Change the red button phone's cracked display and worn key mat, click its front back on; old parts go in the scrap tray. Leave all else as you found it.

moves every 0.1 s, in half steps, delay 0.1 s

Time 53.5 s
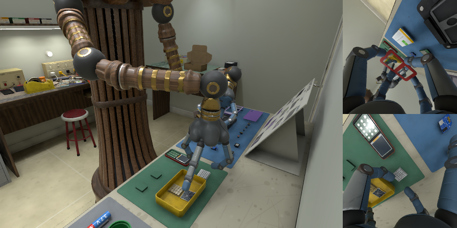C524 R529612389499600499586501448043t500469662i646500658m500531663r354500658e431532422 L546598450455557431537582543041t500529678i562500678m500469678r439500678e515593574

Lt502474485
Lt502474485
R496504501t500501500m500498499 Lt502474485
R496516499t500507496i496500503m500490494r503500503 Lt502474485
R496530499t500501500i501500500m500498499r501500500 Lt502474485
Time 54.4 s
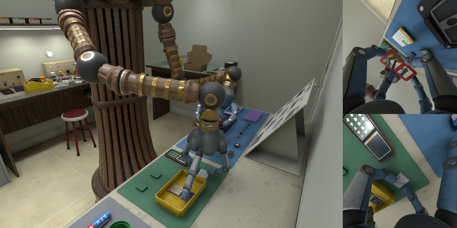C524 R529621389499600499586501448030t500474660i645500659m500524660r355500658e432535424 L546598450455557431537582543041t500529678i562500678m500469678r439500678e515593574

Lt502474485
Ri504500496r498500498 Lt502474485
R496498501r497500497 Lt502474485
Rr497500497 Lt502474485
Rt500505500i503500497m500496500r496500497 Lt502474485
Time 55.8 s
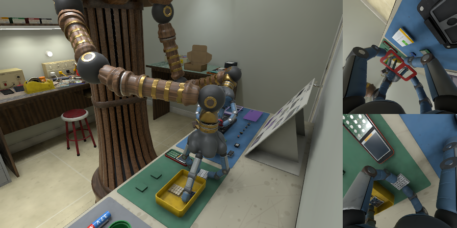C524 R529622389499600499586500448028t500477663i638500665m500524662r362500664e432536425 L546598450455557431537582543041t500529678i562500678m500469678r439500678e515593574

R496496501t500517487i492500506m500475482r508500505 Lt502474485
R496488501t500516487m500477483r508500505 Lt502474485
R496476501t500515489i493500505m500479485r508500505 Lt502474485
R496458501t500514490m500481486r508500505 Lt502474485
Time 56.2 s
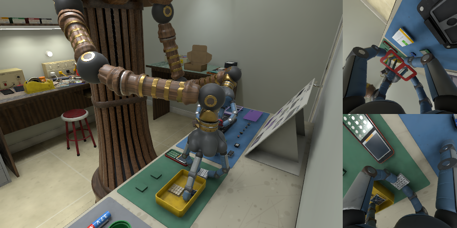C524 R529621389499600498586500448027t500477663i632500669m500524663r369500668e432536425 L546598450455557431537582543041t500529678i562500678m500469678r439500678e515593574

R498450501t500513490m500482487r508500505e497478488 Lt502474485
R498456501t500512491i499500500m500483488r509500505e501476489 Lt502474485
R498470501m500484489r509500504 Lt502474485
R496486501i501500499r507500503 Lt502474485
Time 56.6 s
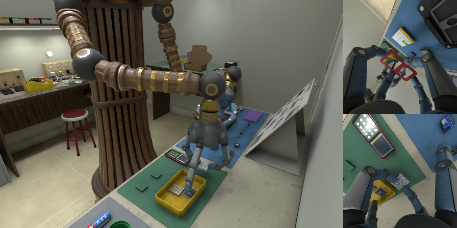C524 R529611388499600498586500448027t500477663i627500672m500524663r379500674e430532421 L546598450455557431537582543041t500529678i562500678m500469678r439500678e515593574

Rt500511491i496500502 Lt502474485m501543472
Rt500511492i494500503m500485490 Lt502474485
Lt502474485
Ri507500494r488500492 Lt502474485m500543472
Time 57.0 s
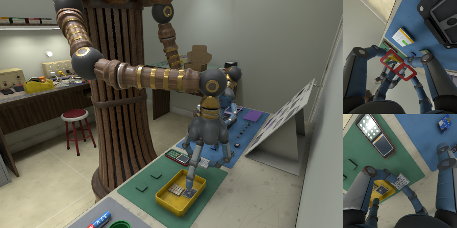C524 R529610388499600499586500448027t500477663i624500674m500524663r384500677e430532421 L546598450455557431537582543041t500529678i562500678m500469678r439500678e515593574

Ri507500494r486500492 Lt502474485
Ri509500493r485500491 Lt502474485r550500478
Ri511500491r485500490 Lt502474485
Ri511500492r488500491 Lt502474485
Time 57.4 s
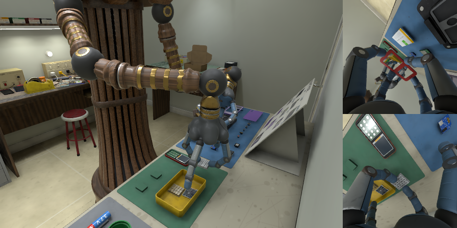C524 R529610388499600499586500448027t500477663i630500668m500524663r370500668e430532421 L546598450455557431537582543041t500529678i562500678m500469678r439500678e515593574

Lt502474485i446499475
Lt502474485
Lt502474485
Lt502474485i447499476
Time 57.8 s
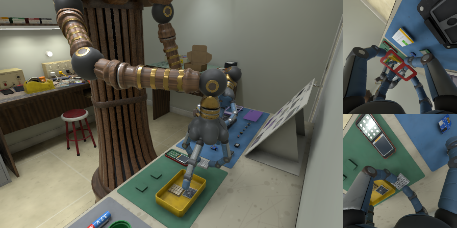C524 R529610388499600499586500448027t500477663i640500661m500524663r360500660e430532421 L546598450455557431537582543041t500529678i562500678m500469678r439501678e515593574

Lt502474485m501543472r551499478
Lt502474485
Lt502474485i446500476
Lt502474485r551498478
R493498506499496498500 Lt502474485
R486498515499482498500 Lt502474485i447500476
R474500524500466500500 Lt502474485
R464500535501450502500 Lt502474485
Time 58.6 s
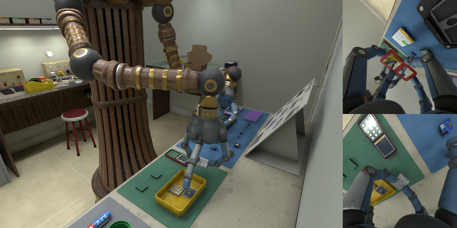C524 R527610390500600498590500457027t500477663i640500661m500524663r360500660e425534420 L546598450455557431537582543041t500529678i562500678m500469678r439500678e515593574

R458500541501438502500 Lt502474485
R455500544500434500500e449508484 Lt502474485
R453502547501434502500 Lt502474485
R453502547501432502500 Lt502474485
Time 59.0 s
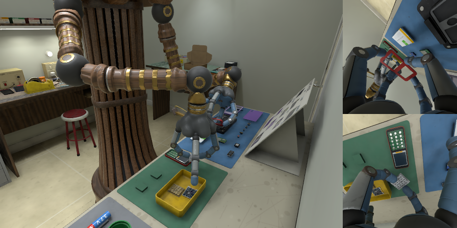C524 R518611400500600497600500503027t500477663i640500661m500524663r360500660e413537417 L546598450455557431537582543041t500529678i562500678m500469678r439500678e515593574

R453502547501432502500 Lt502474485i447499476
R453502545501434502500e458498485 Lt502474485
R455502544501434504500e463492486 Lt502474486
R454502543501436504500e465492487 Lt502474486
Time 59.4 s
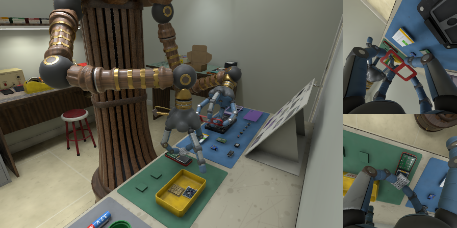C524 R510611409501600497588501547027t500477663i640500661m500524663r360500660e405537415 L546598450455557431537582543041t500529678i562500678m500469678r439500678e515593574

R463510536502448501500 L499498502t502474485r550500478
R479524521502472501500 Lt502474485
R493526506501490502500 Lt502474485
R498514501 Lt502474486
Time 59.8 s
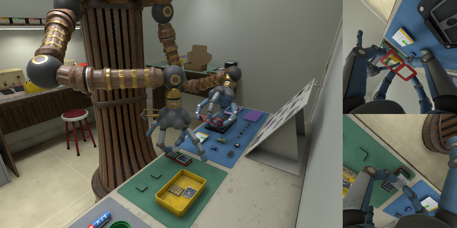C524 R502615416501600497564502577027t500477663i640500661m500524663r360500660e398538413 L546598450455557431537582543041t500529678i562500678m500469678r439500678e515593574

Lt502474486
Lt502474485
Lt502474485
Lt502474485
Lt502474486
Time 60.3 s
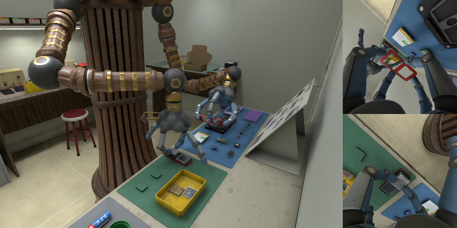C524 R502616416500600497564502577027t500477663i640500661m500524663r360500660e398538413 L546598450455557431537582543041t500529678i562500678m500469678r439500678e515593574

Lt502474486r550499478
Lt502474486
R498502501 Lt502474485
R496512501 Lt502474485
R496518501 Lt502474486
R498516501 Lt502474486
R499508502 Lt502474486
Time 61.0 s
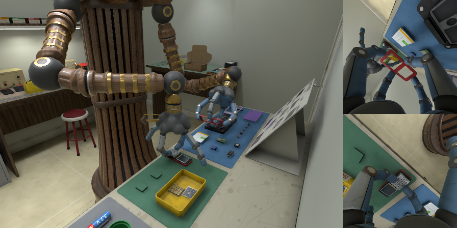C524 R502619416500600497564502577027t500477663i640500661m500524663r360500660e398540414 L546598450455557431537582543041t500529678i562500678m500469678r439500678e515593574

R499502502 Lt502474485
Lt502474485
Lt502474486
Lt502474486
Rt500506496m500491495 Lt502474486
Rt500501500m500499500 Lt502474486
Rt500499500m500501500 Lt502474486
Rt500498500m500502500 Lt502474486
R498498501t500497500m500503500 Lt502474486
Rt500497500m500503500 Lt502474486
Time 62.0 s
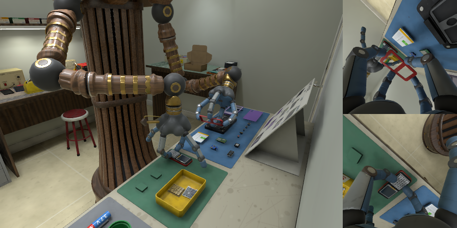C524 R502620416500600497564502577029t500476663i640500661m500524663r360500660e398540414 L546598450455557431537582543041t500529678i562500678m500469678r439500678e515593574

Ri503500499r497500499 Lt502474486
Ri502500500r496500498 Lt502474486
Ri501500500 Lt502474486
Ri503500498r498500499 Lt502474485
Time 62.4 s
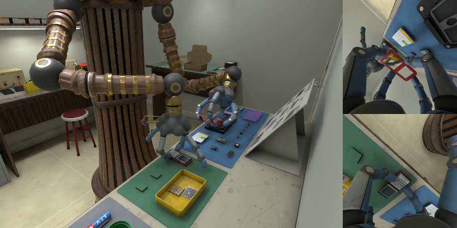C524 R502620416500600497564502577034t500473663i643500660m500527663r356500659e398540414 L546598450455557431537582543041t500529678i562500678m500469678r439500678e515593574

R496490501r498500499 Lt502474485
R496470501 Lt502474486
R498446499499502498500 L491498496503500497500t502474486
R494422495498506494500e489470482 L478498483510500493500t502474486
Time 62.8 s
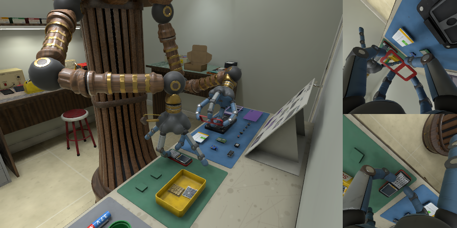C524 R502616416500600497564502577035t500473663i646500658m500527663r354500657e398538413 L546598450455557432537582544041t500529678i562500678m500469678r439500678e516593574

R487420485495514489500e472472481 L466500470517502487500t502474485
R480440466491524482500 L457500460522502483500t502474485r550498478
R473462456486532475500 L451500454528500481500t502474486
R470474455488534472500 L451500452528500481500t502474486
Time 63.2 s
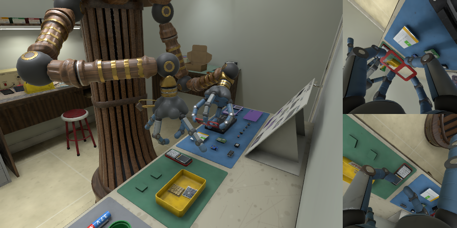C524 R500601411510599490574499567035t500473663i646500658m500527663r354500657e386536411 L538599443461571442546570555041t500529678i562500678m500469678r439500678e530588571

R473482458490532472500 L451500454526500482500t502474486
R476484459490532472500 L454500455524500483500t502474485r550499478
R474486460492532471500 L454500457524500483500t502474485
R473484458493530469500 L454502455526502482500t502474486
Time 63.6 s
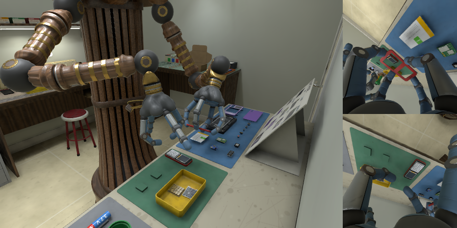C524 R495597400527594478587486547035t500473663i646500658m500527663r354500657e370544416 L528600433472586458554550567041t500529678i562500678m500469678r439500678e545579556

R473484458492530467500 L451502454526502482500t502474486
R473484458494530466500 L451502454526500482500t502474486
R475484457496530464500e443550554 L451502454526500482500t502474485
R474484455497530461500 L449504452526502482500t502474485e510432376
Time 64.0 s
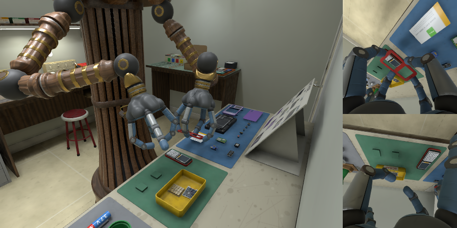C524 R490593390543583465590465527035t500473663i646500658m500527663r354500657e356555427 L518601423484596478560527575041t500529678i562500678m500469678r439500678e552567531

R471484450498530457500 L446516449530502481500t502474485e508414369
R471482450499530454500 L451528452528502481500t502474486e498410373
R476484459499524461500 L468532470517500487500t502474486e495438420
R484490473500514473500 L489530491t502474486e498476471
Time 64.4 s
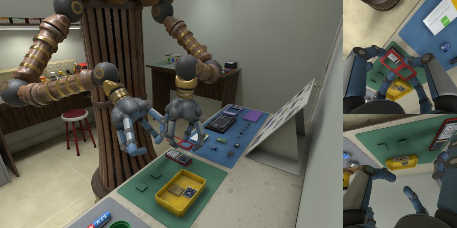C524 R484589378558567453578438507035t500473663i646500658m500527663r354500657e346568445 L508606413498600499563502577041t500529678i562500678m500469678r439500678e552550506

R493494492500506487500 L501518504t502474485
R501496502 L504504505t502474485
Lt502474485
Lt502474486
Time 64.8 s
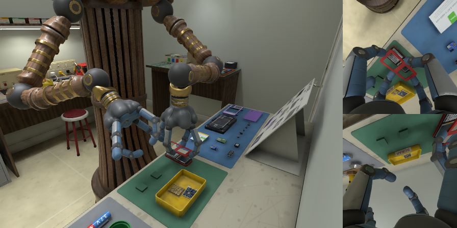C524 R483588376562562451572431504035t500473663i646500658m500527663r354500657e345570448 L507610412499600500563501578041t500529678i562500678m500469678r439500678e552550506

Lt502474486
Lt502474486
Lt502474485
Lt502474485
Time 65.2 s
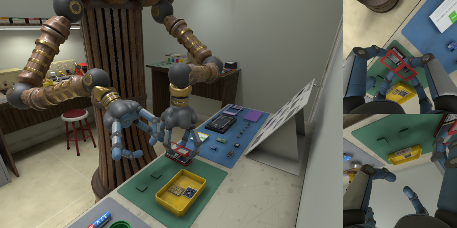C524 R482588376562562451572431504035t500473663i646500658m500527663r354500657e345570448 L507610412499600500563501578041t500529678i562500678m500469678r439500678e552550506

Lt502474485r550500478
Lt502474486
R501498504 L503498503t502474486
R504498505 Lt502474485i447499476
L503498503t502474485r550499478
Lt502474486
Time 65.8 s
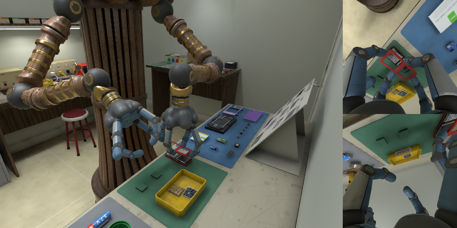C524 R483588376562562451572431504035t500473663i646500658m500527663r354500657e346570448 L508610412499600500563501578041t500529678i562500678m500469678r439500678e552550507

Lt502474486
Lt502474486
R509508504 L501510502t502474485
R523520506 L502526501499500498500t502474485
R538534510 L502534501t502474485
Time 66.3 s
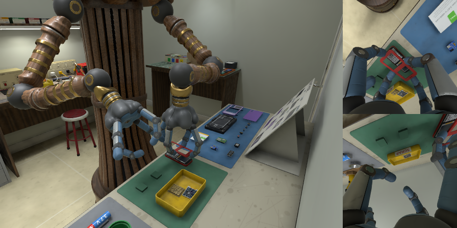C524 R484588376562562451572431504035t500473663i646500658m500527663r354500657e346571448 L508611412499600500563501578041t500529678i562500678m500469678r439500678e552550507

R551548510 L502528501t502474486
R551550510 L501520502t502474486
R539542512 L501516502t502474485
R528534509 L501512502t502474485
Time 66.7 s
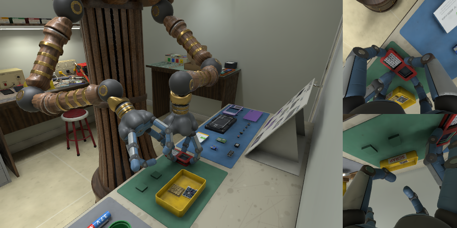C524 R495600377562562451572431504035t500473663i646500658m500527663r354500657e356575449 L508618412500600500563501578041t500529678i562500678m500469678r439500678e550553508

R519528507499500498500 L501506502t502474485
R512520505494500500500 L499508502t502474486
R507516502487500504500 L499512502t502474486
R504512501481500506500 L499514504t502474486
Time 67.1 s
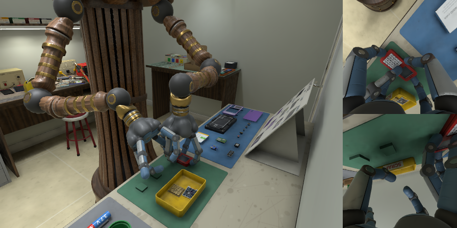C524 R498605378562560450572431506035t500473663i647501657m500527663r354500657e359577452 L508618412500600499563501578041t500529678i562500678m500469678r438500678e550553508

R506518500477502507500 L499516502t502474486
R506522500473502508500i498496502 L499518502t502474486
R508526500471504508500i497490503 Lt500469480i448500480m500546468r553500479
R510528499471506508500i497486503 L499520502
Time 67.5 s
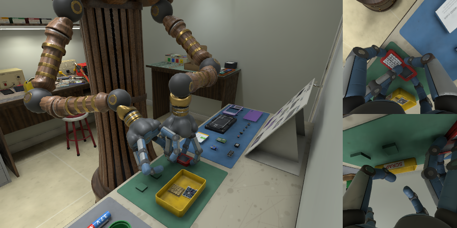C524 R498604378562558447573433512035t500473663i648512655m500527663r354500657e358577452 L508618412500600499563501578041t500529678i561500677m500469678r438500678e550553507

Ri495482506
R510532505488504503500i492480508 L499516502
R507528508500504500500i491479509 L499512502
R504520507506504500500i491481509 L499508502
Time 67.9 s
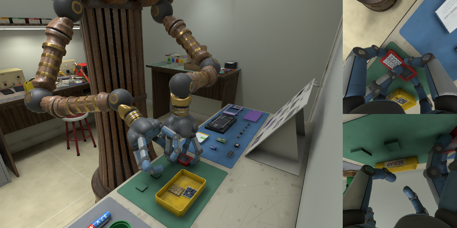C524 R498604378561558446573433512035t500473663i652509652m500527663r354500657e359577451 L508618412500600499563501577040t500529677i562500678m499469678r438500678e550553508

R501508504506504500500i492486507e504500499 L499504504
R494492500500502500500i495489503 L499500504
R487476500i497492502 L499496504
R477462498i498497501 L499494504
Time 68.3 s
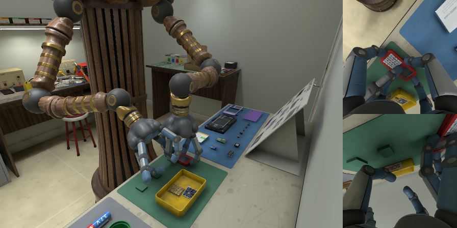C524 R498604378563562453571430502035t500473663i641491661m500527663r354500657e358576449 L508618412500600499563501578040t500529677i562499678m499469678r438500678e550553508

R468452499i504506498 L499492504
R470456498i505509497 L501492502
R479468498i505509496
R487480498
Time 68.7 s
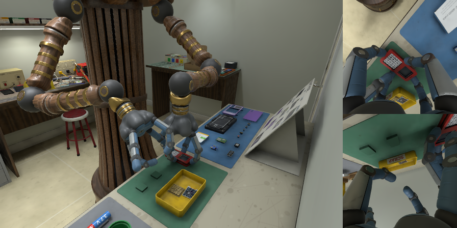C524 R492595378562561451572431504035t500473663i645496659m500527663r354500657e353574449 L508617412500600499563501578041t500529677i562500678m499469678r438501678e550553508

Ri501503499
Ri504501496
hold
Ri504500496
hold
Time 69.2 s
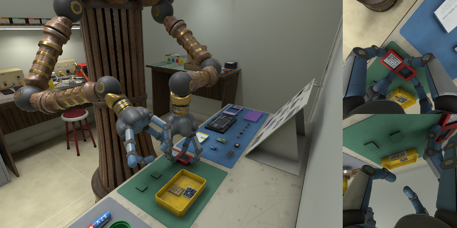C524 R491594377562561451572431504035t500473663i643500660m500527663r354500657e352573448 L508617412500600499563501578041t500529677i562500678m499469678r438501678e550553508

Ri503500497
R494496502 L499490502
R485488500i503500497 L499476504
R472480498 L501466502
R461476495 L501464502e509480487
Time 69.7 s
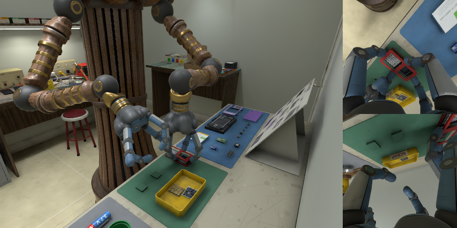C524 R489592377562561451572431504035t500473663i642500661m500527663r354500657e351573448 L508614412500600499563501578041t500529677i562500678m499469678r438501678e551552508

R461476495i503500497 L499476502
R472480496 L501490502i448501479r553499479
R485488498
Ri503500497
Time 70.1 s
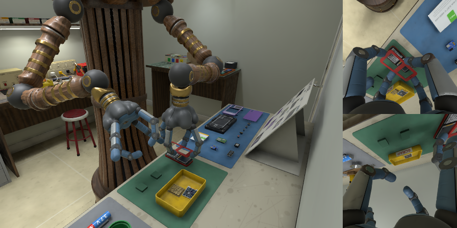C524 R481588375562561451572431504035t500473663i641500662m500527663r354500657e344571449 L508610412500600499563501578041t500529677i562500678m500469678r438500678e552550506

L501500504
Ri503500497
Ri503500497
Ri503500497
Ri506500494
R510506505 L501510502t500474485i455501484m501540474r545499484
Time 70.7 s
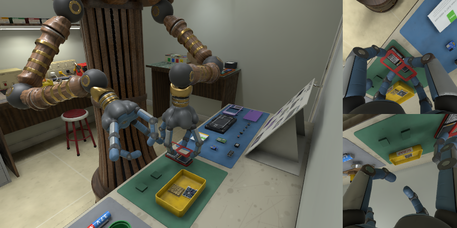C524 R481588375562561451572431504035t500473663i639500664m500527663r354500657e344571449 L508610412500600499563501578041t500529677i562500678m500469678r439500678e552550506

R527518507 L501526502t500480489i463501489m501532481r537499489
R545532510 L501532504t500485493i472501493m501525487r528499493
R558544512 L501528504t500490496i480500497m500518492r520499497
R558548512e546512495 L501520504t500492497i484499498m500514494r516500498
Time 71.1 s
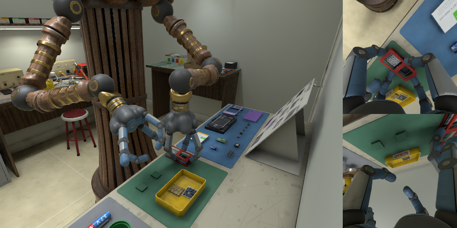C524 R490595376562562451572431504035t500473663i640500663m500527663r354500657e352573449 L508616412500600500563500578042t500530678i563501678m500469678r438500678e551552507

R548544513e539510497 L501514502t500494497i486499498m499511495r513500498
R532536511e530510502 L501510502t500495498i488499498m499510496r511500498
R521530508500498500500e522508504 L499506502i489499498m500509496r510500498
R514522504494498502500e515508508 L499508504500498500500t500496499i490499499m500507497r509500499
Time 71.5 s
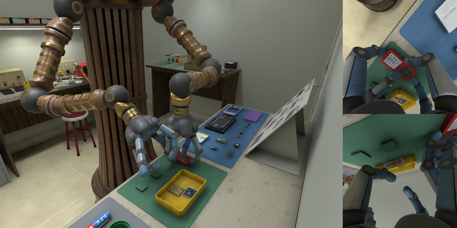C524 R498604378562562452572431505035t500473663i640500663m500527663r354500657e358576449 L508618412500600499563501578043t500531678i563501679m500468678r437500679e550553508

R507516502484500503500e510512514 L501512502i491499499r508500499
R503514503479500506500i506499495e509516518 L501514502i492499499m500506497
R504520501473502508500i505496495e514520525 L499516502t500497499i493499499m500506498
R508526498471502508500i505495495e515524531 L499518502r508500499
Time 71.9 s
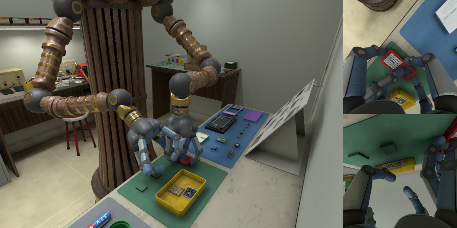C524 R499604378562558448573432511035t500473663i643509660m500527663r354500657e359577451 L508618412500600499562501578043t500531678i563501678m500468678r437500678e550553508

R508530498470502511500i503491497
R505530496470502511500i504486497 L499518502m500506498
Ri503481499 Lr507500500
R503528497485504506500i504477498 L499516502
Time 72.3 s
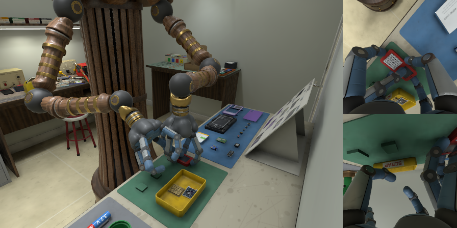C524 R499604378562555445573434516035t500473663i645519656m500527663r354500657e359577452 L508618412500600499563500578043t500531678i563500678m500468678r437500678e550553507

R502522499499504504500i502475499 L501512502i494500500
R498514501505504503500i503476497 L501506502
R496500499507502502500i506480494 L501502502
R490488501502498501500i502481496 L499500504
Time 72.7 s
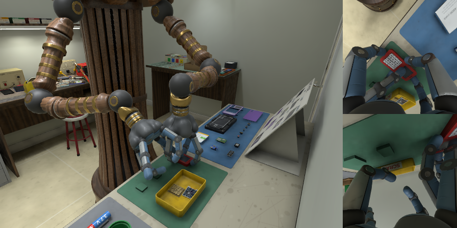C524 R500606378563561451571430504035t500473663i642502661m500527663r354500657e360577451 L508618412500600500562500578044t500531678i564501678m500468679r438500678e550553507

R485474500494498502500i502487495 L499496504
R479462498i502489494 L499492504
R470452496i508502492 L501490504
R470456496i506513496 Lm500505498
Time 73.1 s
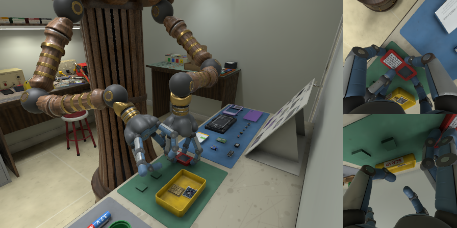C524 R496600378563561452572430504035t500473663i640482661m500527663r354500657e357576450 L508618412500600500562500578044t500532679i564501679m500468679r437500679e550553508

R477468498i505516497
R487480500i505510496
Ri504505496
hold
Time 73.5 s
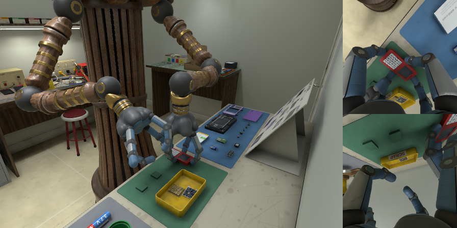C524 R491594377562561451572431505035t500473663i643498661m500527663r354500657e353574448 L508617412500600500562501578044t500532679i564501679m500468679r437500679e550553508

Ri505502496 L499498502
Ri503501497
Ri504500496
Ri501500499
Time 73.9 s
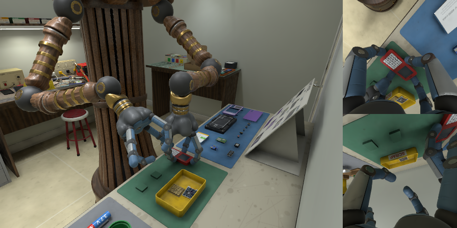C524 R492594377562561451572431505035t500473663i645500658m500527663r354500657e353573448 L508617412500600500562501578044t500532679i564501679m500468679r437500679e550553508

L501502502
L501508502
L501508502
hold
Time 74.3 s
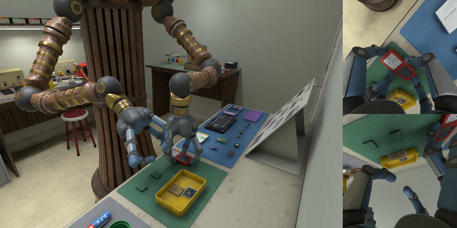C524 R492594377562561451572431505035t500473663i646500657m500527663r354500657e353573448 L508618412500600500562501578044t500532679i564501679m500468679r437500679e550553508

hold
Lt500502500i504500501m500498500r496500501
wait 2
Lt500502499i504500500m500498499r496500500
hold
Li504500500
